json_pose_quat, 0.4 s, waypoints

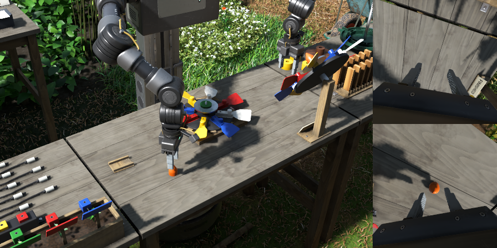R 572 -274 62, 0 0 -100, 73 -69 0, 47. L 350 400 145, 1 0 -100, 99 15 1, 64. Base. Camera 1664 -814 1119, -71 38 -59, 48 88 0
{"right": {"position": [0.572, -0.274, 0.062], "rotation": [0.002, 0.918, 0.396, 0.001], "gripper": 0.047}, "left": {"position": [0.350, 0.400, 0.145], "rotation": [0.002, 0.651, 0.759, 0.002], "gripper": 0.064}, "base": [0.000, 0.000, 0.000]}

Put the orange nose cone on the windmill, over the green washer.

{"right": {"position": [0.570, -0.274, 0.016]}}
